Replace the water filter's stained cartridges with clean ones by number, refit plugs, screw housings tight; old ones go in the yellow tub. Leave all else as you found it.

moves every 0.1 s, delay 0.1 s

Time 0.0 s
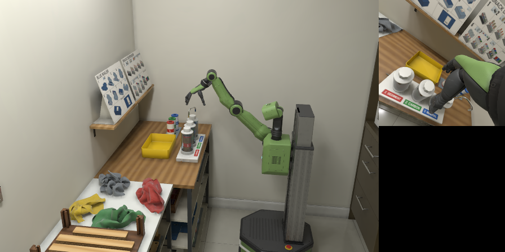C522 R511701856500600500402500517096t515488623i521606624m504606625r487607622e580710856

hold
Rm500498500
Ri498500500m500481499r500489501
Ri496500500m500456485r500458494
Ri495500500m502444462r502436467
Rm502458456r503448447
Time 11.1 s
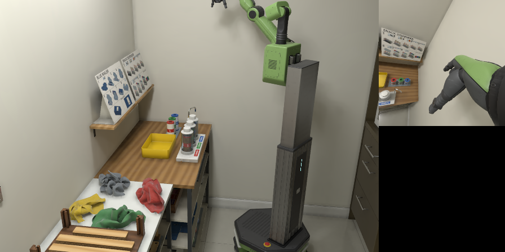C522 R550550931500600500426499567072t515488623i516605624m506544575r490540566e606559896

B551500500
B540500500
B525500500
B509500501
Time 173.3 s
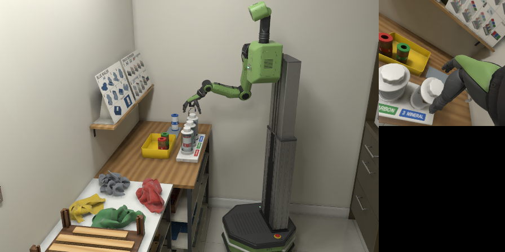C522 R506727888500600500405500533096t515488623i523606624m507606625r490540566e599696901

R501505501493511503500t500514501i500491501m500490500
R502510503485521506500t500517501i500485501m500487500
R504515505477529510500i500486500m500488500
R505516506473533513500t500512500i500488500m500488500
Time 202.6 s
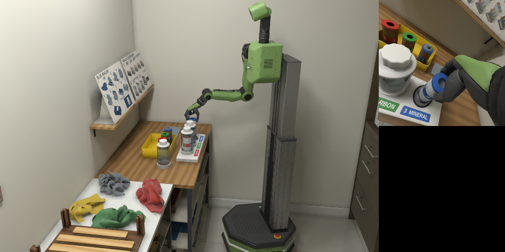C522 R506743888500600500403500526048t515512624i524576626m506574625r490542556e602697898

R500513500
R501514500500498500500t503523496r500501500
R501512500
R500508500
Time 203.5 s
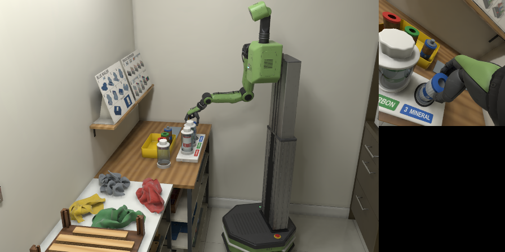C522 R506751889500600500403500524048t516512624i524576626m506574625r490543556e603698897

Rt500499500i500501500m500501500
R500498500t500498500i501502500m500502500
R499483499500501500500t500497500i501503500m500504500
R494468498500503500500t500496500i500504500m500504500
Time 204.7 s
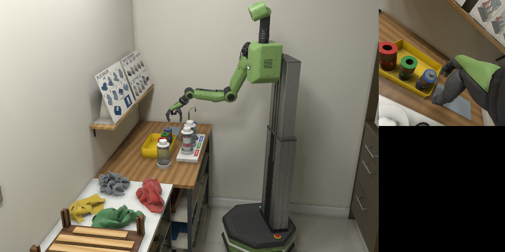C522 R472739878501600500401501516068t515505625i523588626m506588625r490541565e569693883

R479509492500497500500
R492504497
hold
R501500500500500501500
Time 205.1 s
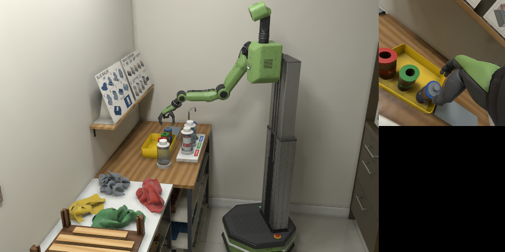C522 R462743874501600500401501511068t515505625i523588626m506588625r490541566e559688879

R501500500
hold
R500501500t500503500i500498500m500496500
R501504501t500511500i500490500m500488500
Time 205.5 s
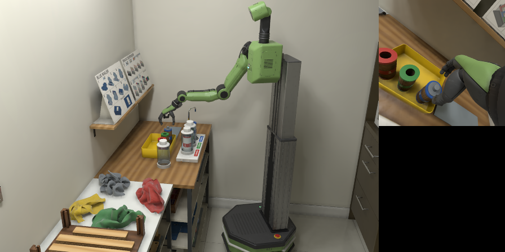C522 R462743874500600500401500511068t515505625i523588626m506588625r490541566e559688879

R503507502t500511500m500488500
R503511502t500510500i500490500m500488500
R502512501t500510500i500488500m500488500
R500510500500499500500t500510500i500487500m500488500
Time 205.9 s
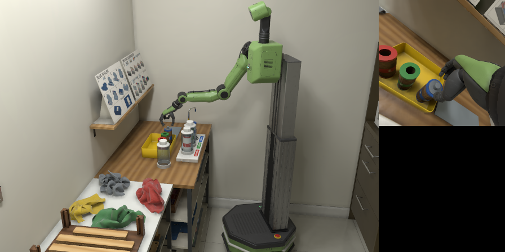C522 R463746874500600500401500511046t515516625i523578626m506575625r490541566e559689879

R500507499t500510500i500486500m500489500
Rt500511500i500493500m500494500
R500501500t500502499i500497499m500498499
Rt500506498i500495498m500496498r500500499
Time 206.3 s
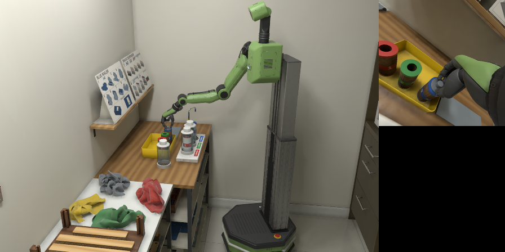C522 R463749874500600500400500510020t515528625i523563626m506562626r490541566e559688879

Rt500501500i500498500m500499500r500500501
R500500500t500505500i500497500m500498500r500499500
Rt500508498i499496499m500497499r500500497
Rt500504499i500497499m500498499r500500497
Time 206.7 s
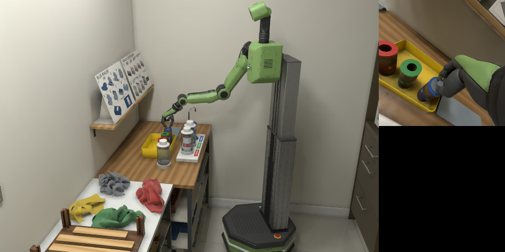C522 R463749874500600500401500510014t515531624i524560626m506560625r490540566e559688879

Rt500504499i500497499r500500497
R500499500t501504499i500497499m500498500r500500497
Rt501506499i499496499
R500500500m500497499r500500497
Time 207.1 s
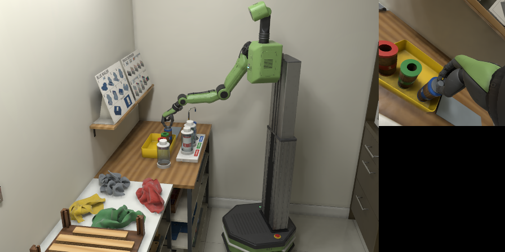C522 R463749874500600500401500510011t515533624i524559625m506559625r490540562e559688879

Rt501507498r500501497
R500498500i499496499m500497499
R500493500r500501498
R501485501500501500500i499495499r500501498
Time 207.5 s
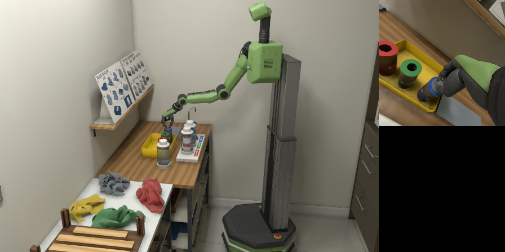C522 R463749874500600500401500510011t515533624i524559625m506559625r490541558e559688879

R508475502500502500500
R518467505500503500500
R534468511500505500500t501508498m500496498r500501499
R548474517500507500500t501509498i499494498
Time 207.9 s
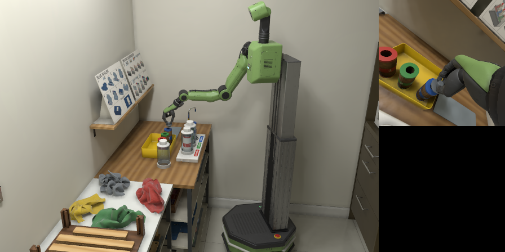C522 R466740875500600500401500513011t515533624i523559626m506559625r490542556e563691881

R558484520500508500500t501510497m500495498
R561490521500509499500
R561497520500508499500
R557502517500506499500
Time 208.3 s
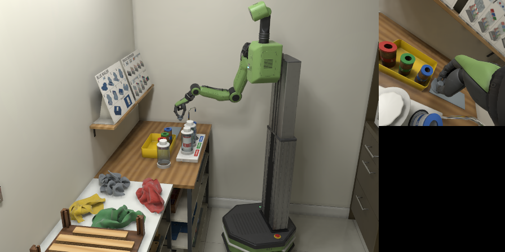C522 R488732883500600500403500523010t515533624i523559626m506558625r490543556e583697891

R543513511
R525520507500500500500
R510517503t501508498m500497499
R503509501t501507499i500496499
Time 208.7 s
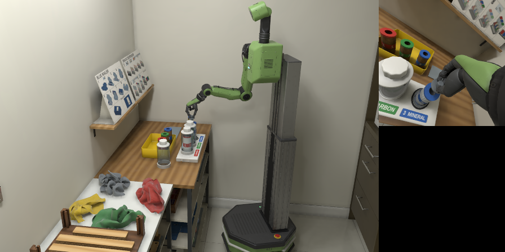C522 R506735888500600500404500528010t515533624i523559626m506558625r490543556e601697899

R500502499500500499500
Rt501507498
hold
hold
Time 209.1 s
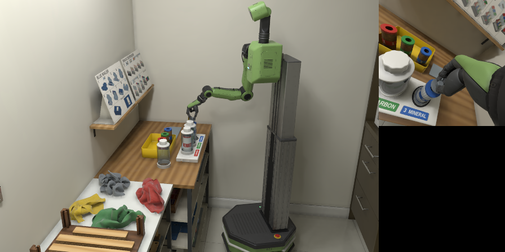C522 R507738888500600500404500528010t515533625i524559626m506558625r490543556e602697899

R500502499
R500505499500499500500
R501510499500498500500
R501513500500498500500
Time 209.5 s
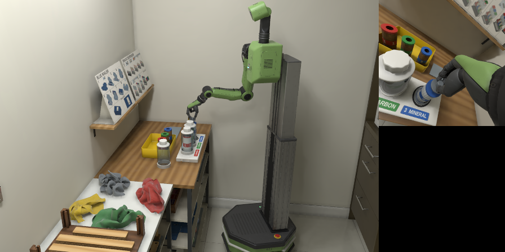C522 R507738888500600500404500527010t515533624i524559626m506558625r490543556e602697899

R501515500500498500500
R500517500500498500500
R501518500t502508498i499495498
R501518501500499499500t501510497
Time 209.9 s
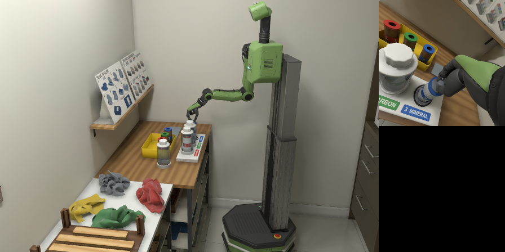C522 R507743888499600500403499524010t515533624i524558626m506558625r490543556e603697898

R501520502t501511497i499495498m500496498
R501519503
R501513503
R500507503500501498500
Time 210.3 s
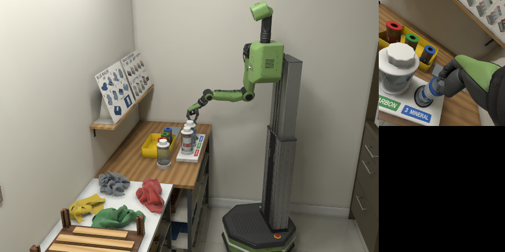C522 R507743887498600500403498523010t514534623i524558625m506559625r490543556e603697897

R500505503
R501505503500501499500
hold
hold
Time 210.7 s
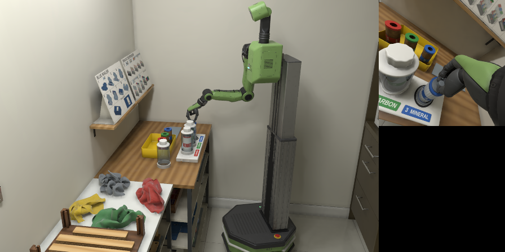C522 R507743887500600500403500524010t514534623i524558625m506559625r490543556e603697898

R501504502t501507498i499496499m500496499
R500503502t500502500i500499500m500499500
R500502502t500499500i500501500m500501500
R500498501500501499500t500498500i500502500m500502500
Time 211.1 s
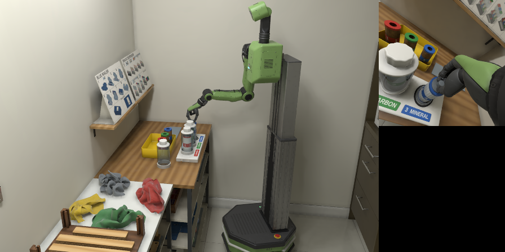C522 R507743887499600500403499525010t514534624i524558625m506559625r490543556e603697898

R500487501500502499500t500497500i500504500m500504500
R496474498500502500500t500496500i500504500m500504500
R485465486500499500500t500488500i500513500m500513500r500498504
R473464473500494500500t501480500i500521500m500520500r500499505
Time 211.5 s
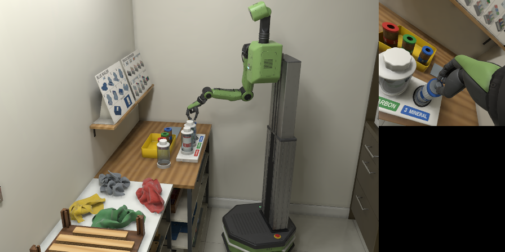C522 R506738888500600500404500527017t514530624i524562625m506563625r490543556e602697899

R462470463500489500500t501477500i499524500m500523500r500499505
R458480459500487500500m500516500r500499506
R458487456500485500500r500499505
R459493455500484500500t500497500r500499504
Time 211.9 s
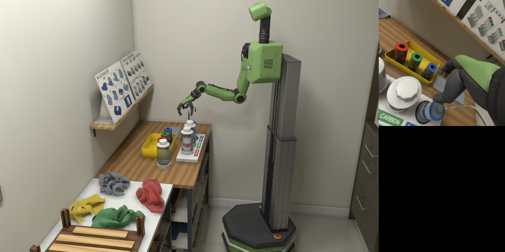C522 R492726874500600500401500514064t515508624i524586625m506586625r490541562e586698886

R461499453500484500500
R462504451500484500500
R463508450500485501500
R464511450500486501500
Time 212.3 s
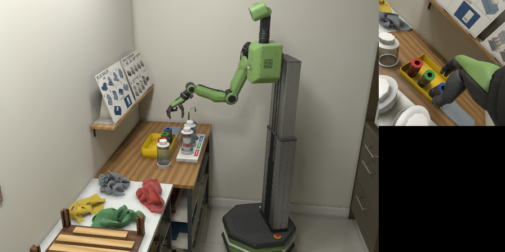C522 R476725856501600500400501491069t515504624i524589625m507589625r490540566e569694871

R465515451499487501500
R467516452499489501500
R470516456500491500500
R475515462500493500500
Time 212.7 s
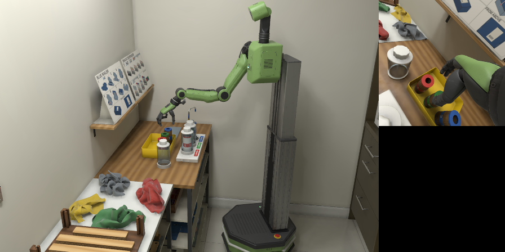C522 R461731835500600500404500473069t515504624i524589625m507589625r490540566e555685859

R485510476500496501500
hold
hold
hold
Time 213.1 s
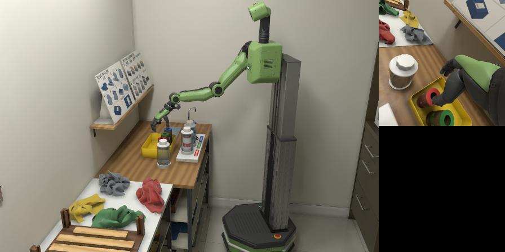C522 R454735825500600500406500465069t515504624i524589625m507589625r490540566e546676854

hold
hold
R499501500
R500501500
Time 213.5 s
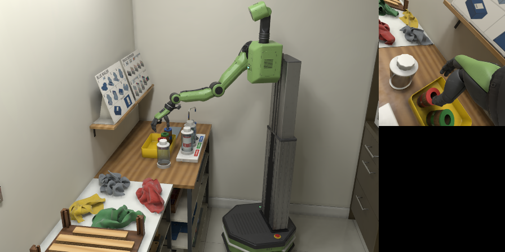C522 R454735825500600500406500466069t515504624i524589625m507589625r490540566e546676854

R500500500500500500500
hold
R500500500
B500500501
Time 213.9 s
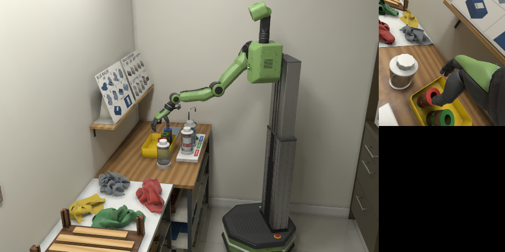C522 R454735825500600500406500466069t515504624i524589625m507589625r490540566e546676854

B500500511
B500500529
R500500498 B500500546
B500500554
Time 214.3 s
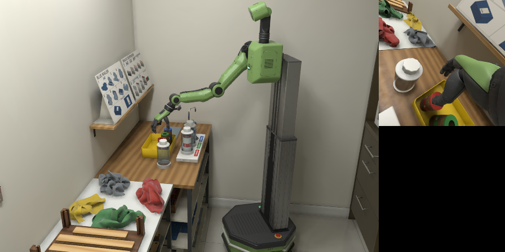C522 R455735817500600500408500461069t515504624i524589625m507589625r490540566e545676851

B500500551
B500500537
B500500517
R500499503
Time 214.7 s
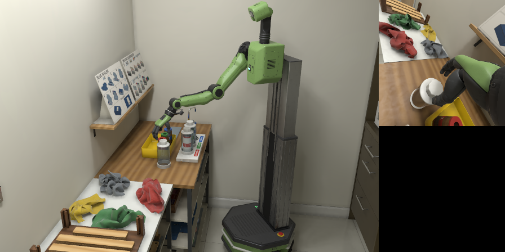C522 R458735794500600500414500450069t515504624i524589625m507589625r490540566e544676839

hold
hold
hold
hold
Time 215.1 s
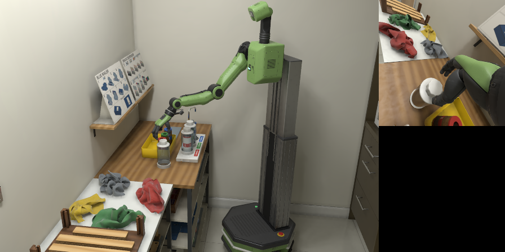C522 R458735795500600500413500450069t515504624i524589625m507589625r490540566e544676839

hold
hold
hold
R500499499
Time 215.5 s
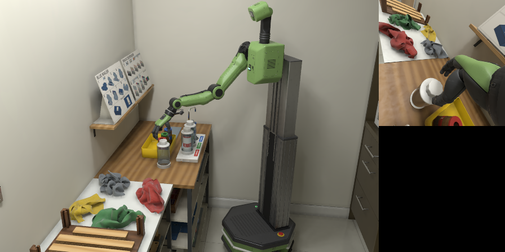C522 R458735795500600500413500450069t515504624i524589625m507589625r490540566e544676839

hold
hold
hold
hold
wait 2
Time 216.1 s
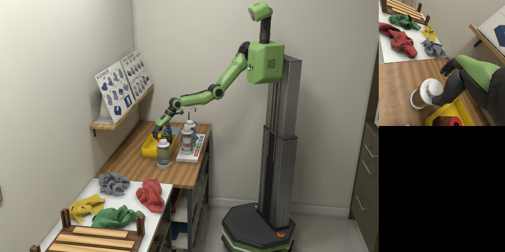C522 R458734795500600500414500450069t515504624i524589625m507589625r490540566e544676839

hold
R500499500
hold
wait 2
R500506501t500507500i500495500m500495500
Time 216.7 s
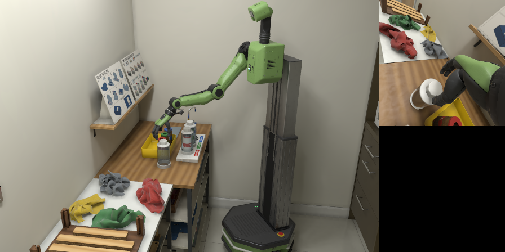C522 R458734795500600500414500450069t515504624i524589625m507589625r490540566e544676839

R499512501500501500500
R499516501t500507500i500495500m500495500
R499517501t500505500i500495500m500495500
R500515500t500505500i500495500m500495500
